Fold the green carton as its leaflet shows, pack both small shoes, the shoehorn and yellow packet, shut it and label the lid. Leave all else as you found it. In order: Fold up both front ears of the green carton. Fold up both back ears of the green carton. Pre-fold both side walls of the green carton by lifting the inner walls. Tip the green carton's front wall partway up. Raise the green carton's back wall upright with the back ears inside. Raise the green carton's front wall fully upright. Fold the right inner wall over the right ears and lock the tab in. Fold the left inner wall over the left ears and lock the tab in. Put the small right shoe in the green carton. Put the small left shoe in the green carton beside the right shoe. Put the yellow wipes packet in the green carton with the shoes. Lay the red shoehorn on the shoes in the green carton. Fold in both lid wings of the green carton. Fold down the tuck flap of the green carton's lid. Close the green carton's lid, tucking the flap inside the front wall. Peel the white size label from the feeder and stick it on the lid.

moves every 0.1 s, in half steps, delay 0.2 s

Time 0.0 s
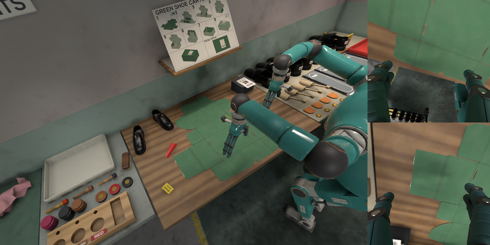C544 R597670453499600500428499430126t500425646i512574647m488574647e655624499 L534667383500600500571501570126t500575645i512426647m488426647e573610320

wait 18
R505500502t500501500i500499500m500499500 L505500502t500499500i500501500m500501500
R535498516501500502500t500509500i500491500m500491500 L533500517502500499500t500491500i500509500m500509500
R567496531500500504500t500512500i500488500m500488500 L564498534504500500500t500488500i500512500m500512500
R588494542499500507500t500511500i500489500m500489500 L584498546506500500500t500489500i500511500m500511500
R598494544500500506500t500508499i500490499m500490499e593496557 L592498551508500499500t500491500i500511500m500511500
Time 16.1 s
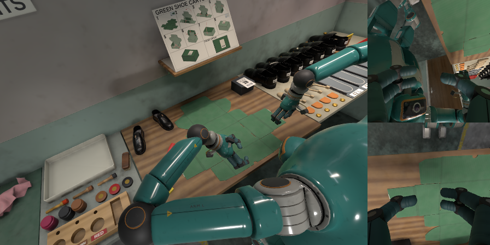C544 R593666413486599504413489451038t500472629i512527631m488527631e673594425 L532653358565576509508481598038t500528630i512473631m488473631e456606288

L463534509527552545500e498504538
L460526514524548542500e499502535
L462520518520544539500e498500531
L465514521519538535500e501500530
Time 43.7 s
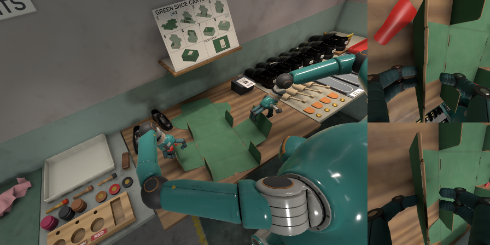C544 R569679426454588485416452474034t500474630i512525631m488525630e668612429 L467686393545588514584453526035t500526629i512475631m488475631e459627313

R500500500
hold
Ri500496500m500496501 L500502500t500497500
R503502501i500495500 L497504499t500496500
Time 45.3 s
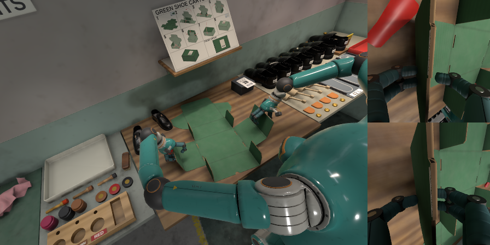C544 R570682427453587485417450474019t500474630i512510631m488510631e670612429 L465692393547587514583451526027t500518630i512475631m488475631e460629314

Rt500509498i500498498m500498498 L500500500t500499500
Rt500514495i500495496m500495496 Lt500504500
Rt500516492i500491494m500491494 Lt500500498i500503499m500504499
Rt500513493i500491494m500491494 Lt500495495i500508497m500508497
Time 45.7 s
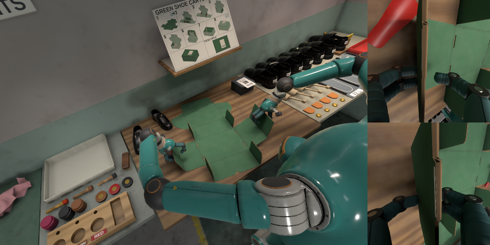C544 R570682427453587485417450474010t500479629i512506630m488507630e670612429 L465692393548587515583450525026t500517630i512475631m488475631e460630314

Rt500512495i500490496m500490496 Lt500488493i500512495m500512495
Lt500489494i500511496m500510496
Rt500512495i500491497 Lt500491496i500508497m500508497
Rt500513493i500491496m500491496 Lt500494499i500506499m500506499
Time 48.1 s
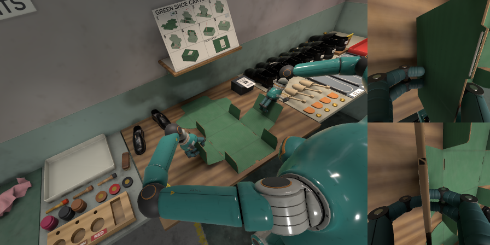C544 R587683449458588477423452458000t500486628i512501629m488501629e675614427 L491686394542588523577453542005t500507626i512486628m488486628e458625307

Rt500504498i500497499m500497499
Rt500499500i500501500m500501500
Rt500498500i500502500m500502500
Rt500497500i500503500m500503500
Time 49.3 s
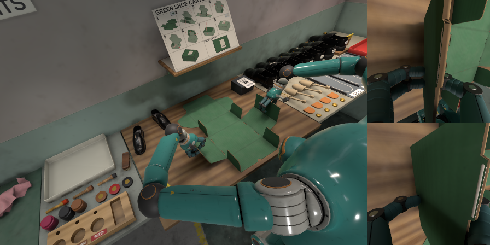C544 R586683449458588477423452458018t500478629i512514630m488514630e675614427 L491686394542588523577452542000t500504624i512487628m488487628e458625307

hold
Rt500506498i500497499m500497499 Li500512495m500512494
Ri500499500
R494502496m500499500 L505500502500500500500
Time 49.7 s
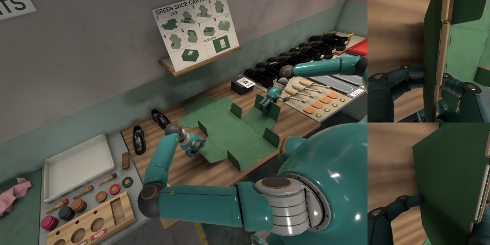C544 R587683449458588477423452458014t500481630i512512629m488512629e675614427 L491686394542588523577452542000t500504625i512487629m488487630e458625307

R486490493502500495500e487486505 L511488506496500506500
R476478488506500489500 L517476510493500514500
R471472486509500485500 L522468512491500519500
R470476484508500484500m500501500 L525470514491500519500
R467476483507498484500i500501501m500501501 L528470516492500516500
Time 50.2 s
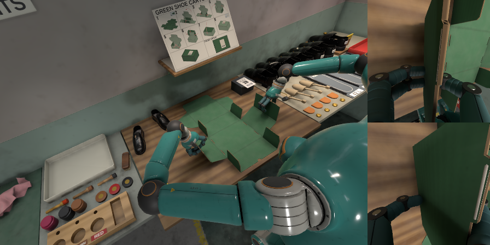C544 R584679447463591480420458456013t500481630i512512630m488511629e671610428 L493683395535592519580460544000t500504625i512488630m488488630e458622312

R467476483505500487500t500503499 L531474518491500515500
R467478483506500489500m500501501 L531476518491502515500
R467480483506500489500i500501500 L532476515493502514500t500493496i500511493m500512493
R478486489t500502499m500501500 L522484511495500509500
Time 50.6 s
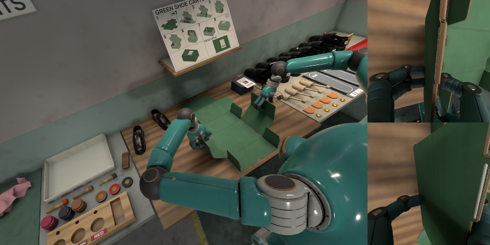C544 R578674444473595485416470454013t500482630i512512630m488512630e663606431 L498677398523596513584474547000t500504625i512488630m488488630e460618321

R491494495501500497500 Lt500492496i500513492m500512492
hold
hold
Lt500493497i500510494m500510494
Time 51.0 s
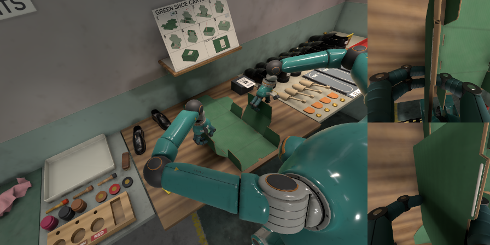C544 R575672442478597488415475453014t500482630i512513630m488513630e660605432 L501674399518598509586480548000t500504625i512488630m488488630e461617325

Lt500497499i500504498m500504498
Lt500501500i500499500m500499500
Lt500502500i500498500m500498500
Rt500503499i500499500m500499500 Lt500503500i500497500m500497500
hold
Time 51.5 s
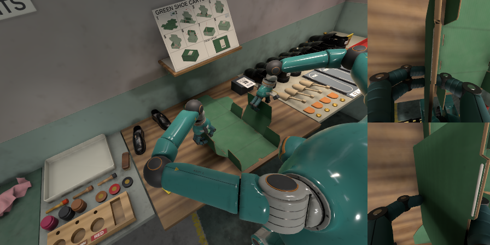C544 R575672442478597487415474453014t500482630i512513630m488513630e660605432 L501674399518598510586479548001t500505626i512487630m488487630e461617325

hold
Li500500499
hold
hold
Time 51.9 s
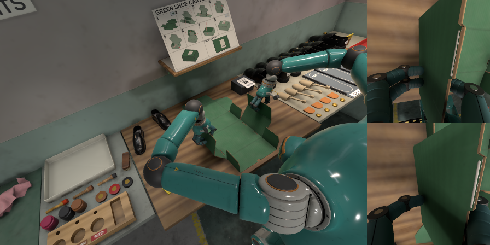C544 R575672442478597487415474453011t500484629i512512630m488513630e660605432 L501674399518598510586479547006t500507626i512484631m488484631e461617325

R486494493503500497500 L517494510
R473488487505500491500 L536490520
R467488483506500489500 L545488525499500503500m500501499
R468492485505500491500e457486507 L542488524496500506500
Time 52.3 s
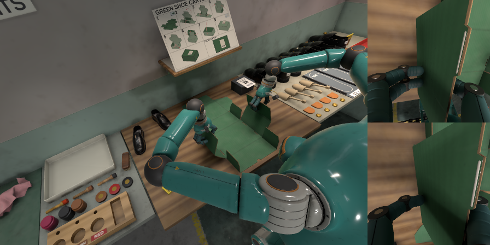C544 R572670441480597489415478453011t500484629i512512630m488513630e656604432 L505673401518598510586479547008t500508627i512484630m488484631e463617328

R467492483503500492500 L543488526495500509500i500502500
R465492482503500492500 L545490525495500509500t500498497
R461494479505500491500 L545494525497502508500t500497497m500503499
R461498479506500493500 L545500525496502506500t500496496i500503500
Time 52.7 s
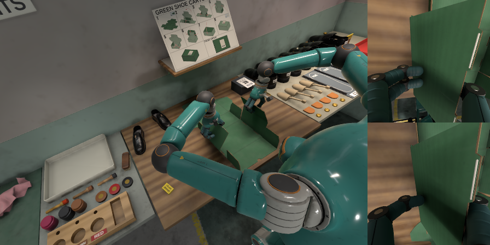C544 R565669437487599492413485452011t500484629i512512630m488513630e647602433 L514670406513599506586486548010t500510628i512483630m488483630e468615339

R460500477504500494500 L544502523496500506500t500495496
R464502480502500495500 L541504522498500505500t500494495i500503501m500503500
R476500488t500501500 L525506514t500500501i500500501m500501500
Lt500499500i500501500m500502500
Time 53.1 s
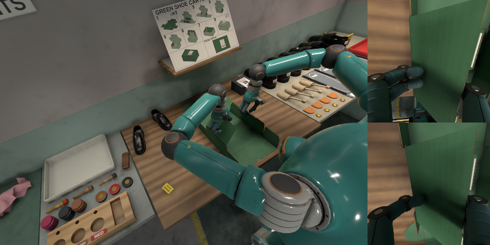C544 R557669433492600495413491452011t500484629i512513631m488513631e636602434 L523670412507600504587492548010t500511628i512484629m488484630e475615349

hold
R500500500500500500500 Li500501500m500501500
hold
R505500502t500501500 L497502497501500497500t500498499
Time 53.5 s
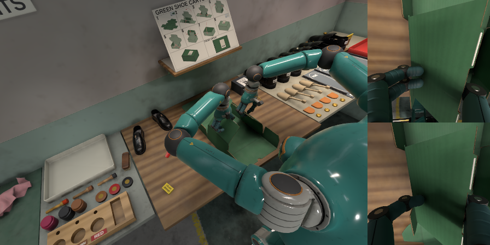C544 R556669432492600496413491452012t500484629i512513631m488513631e635602433 L524670412507600504587492548011t500512629i512484629m488484630e476615349

R530494516495500509500t500501500 L469496482504500490500t500499500i500501500
R556488531492500516500t500499500i500501500m500501500e586498499 L441490466508500484500t500501500i500499500m500499500
R572480539492500516500t500497500i500503500m500503500e599492494 L427482459508500484500t500502500i500498500m500498500
R575472541492500512500t500496500i500504500m500504500e586488488 L425472459506500489500t500504500i500496500m500496500
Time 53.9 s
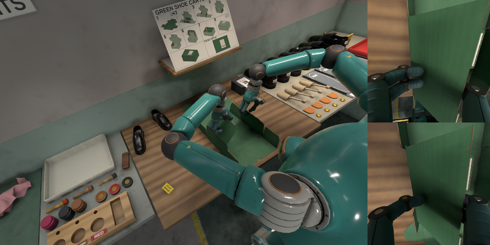C544 R562667436487599493413485452011t500484630i512513631m488513631e644602434 L518669409513599507587485548012t500512629i512484629m488484630e470615342

R566458535t500495500i500505500m500505500 L433458463t500505500i500495500m500495500
R554444527500500500500t500489500i500512500m500512500 L446444473500500500500t500514501i500489501m500490501
R537438500500498496500t500490501i500511500 L476438499496500506500
R521438472500498494500 L506436530495500509500i500495501m500495501
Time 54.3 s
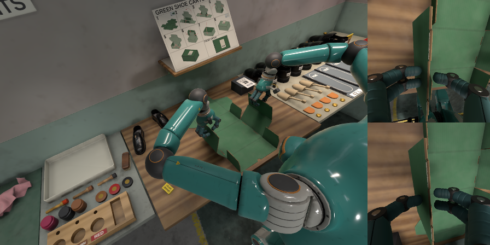C544 R576658443481598490415479453023t500478630i512518631m488519631e660598431 L504660401518598510586479547023t500518630i512478630m488479630e462611328

R513456443496498495500 L537452563495498509500m500498500
R512478419493498499500t500500499 L553474582494498507500
R511500407493500503500e524490490 L564496588494498507500t500501499
R512512402493500503500e522490491 L570506586497498508500
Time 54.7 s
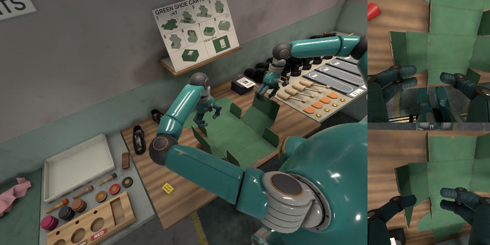C544 R580649432484598487415480452039t500471630i512527631m488527631e664593429 L509650412513599506586486549038t500528630i512473630m488473631e470606342

R513522400493500503500 L572516581499500507500
R512532402493500503500 L571526577499500507500
R508546410493500503500 L563544569498500505500
R507560417493500503500 L555568560500500504500
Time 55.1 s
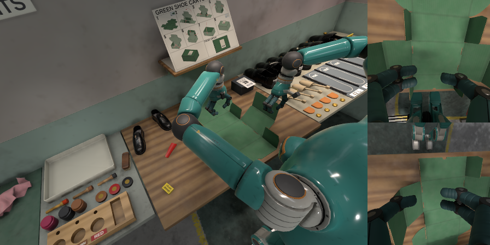C544 R582653410482597483415476453038t500472629i512527631m488527631e668593427 L524653430508600503587492549038t500528629i512473630m488473631e488605361

R504572425494500502500 L544588549
R501576435497500503500 L536594539501500502500
R500568446497500503500 L529584529
R501554456496500502500 L524568522501500502500
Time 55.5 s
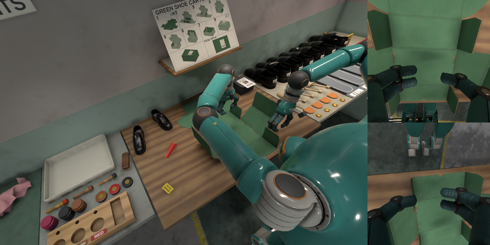C544 R583668394480596480416473454038t500472629i512527631m488527631e665600430 L534670441505600502587495549038t500528629i512473630m488473631e504613370

R501532476 L512538514
Re496502502 L504514505
R500500500
hold
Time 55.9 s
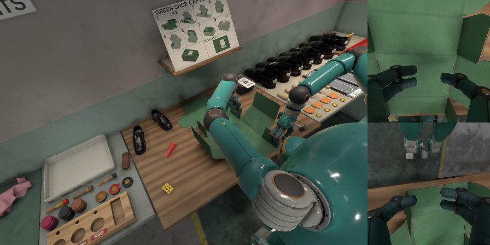C544 R583676388479595478416471454038t500472629i512527631m488527631e663605431 L538680444504600502587495549038t500528629i512473630m488473631e510617373

hold
Lt500505506i500494506m500494506
R500500500 Lt500517514i500480515m500480515
Lt500533516i500464516m500464516
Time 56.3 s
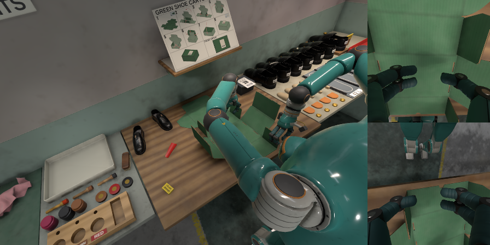C544 R583676388479595478416471454038t500472629i512527631m488527631e663605431 L538680444504600502587495549040t500529630i512472632m488472632e510617372

Lt500537511i500460510m500460510
hold
Lt500517499
Lt500509499i500496499m500496499
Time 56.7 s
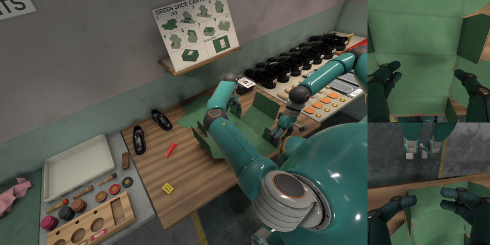C544 R583676388479595478416471454038t500472629i512527631m488527631e663605431 L538680444504600502587495549120t500567647i512430647m488430647e510617372

Lt500505499
R500502500 L500502500t500497500i500504500m500504500
R502514499 L506518500498500501500t500491500i500510500m500510500
R502528499 L514536497497500503500t500495501i500503501m500503501
R503534501 L517546495t500488503i500509502m500509502
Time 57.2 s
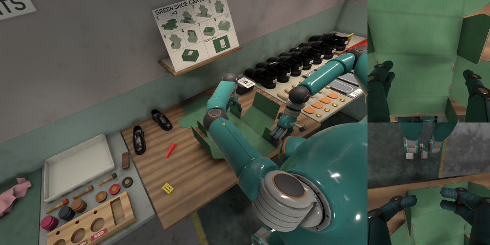C544 R583677388479595478416471454038t500472629i512527631m488527631e663606431 L538681444504600502587496549123t500571646i512431647m488431647e511618373

R502534499 L517544493500500504500t500498500i500503500m500503500
R502534499 L515544494498500505500t500499499i500503499m500502499
R504532498 L515544494t500502498i500501499m500500499
R503530501 L511542495499500503500t500499500i500501500m500501500
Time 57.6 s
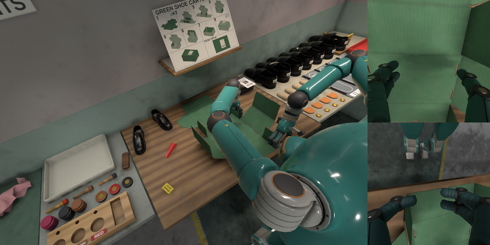C544 R584684388479595478416471454038t500472629i512527631m488527631e662611431 L541691443501600500587499549110t500564647i512437648m488437648e515623373

R501526502 L506536498t500487502i500510502m500510502
R498524501 L502534499t500498500i500501500m500501500
R497522503 L500532500t500492501i500506501m500505501
R494518511 L502526499t500506498i500495498m500496498
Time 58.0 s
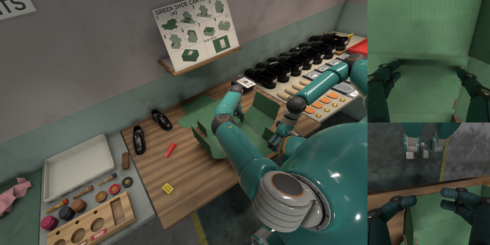C544 R584690388479595478416471454038t500472629i512527631m488527631e662615431 L543699442500600500587500549100t500558647i512442648m488441648e518627373

R491510519 L498526501t500506498m500496498
R486494525500502500500 L497528499t500507498i500495499
R485478526 L497526499t500507498m500496499
R486468525 Lt500506499i500496500
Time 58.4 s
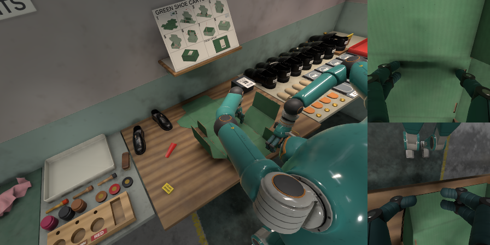C544 R582692391479595478416471455038t500472629i512527631m488527631e661616431 L543700442499600500587501549106t500561646i512439646m488438646e520627373

R486464525e499468503 Lt500505499i500496500
R479456532 Lm500498500
R474454541
R470456549 Lt500504500i500495501
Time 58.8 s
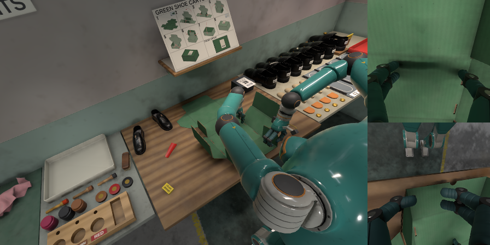C544 R580685396479595478415471455038t500472629i512527631m488527631e661610432 L544700442498600500587502549110t500564645i512438646m488436646e520628374

R470462553 Lm500500501
R465470558 Lt500503500m500501501
R463478558 Li500494500m500502501
R462486561 Lm500502500
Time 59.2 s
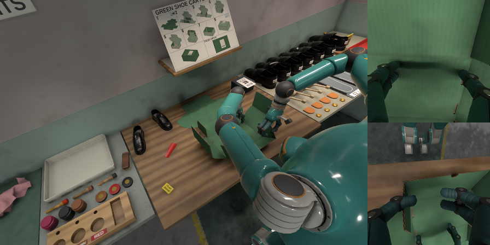C544 R574677406479595478415471456038t500472629i512527631m488527631e658606432 L544700442497600500587502549111t500565645i512439647m488435646e520627374

R464494560t500500501
R468500554 Li500493500
R474502543
R488494522e492492501 L495518498
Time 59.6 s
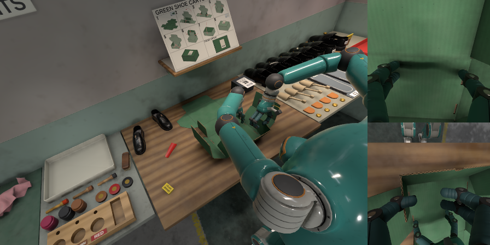C544 R567675417479595478415471455037t500472629i512527631m488527631e653607433 L544700442497600500587502549110t500564645i512438647m488437647e520627374

R498484501 L493512499i500493499
R504472490 L492492497
R507468486 L495470498
R505476491 L500468500t500499500m500501500
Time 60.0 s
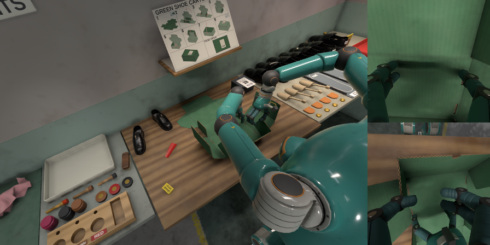C544 R566671418479595478415471455037t500472630i512527631m488527631e652605433 L543700442498600499587502549114t500566645i512433647m488437647e518627374

L502486499t500493501i500504501m500504501
R502502499 Lt500490502i500507502m500506501
Lt500490502i500507502
R500502500 Li500505501
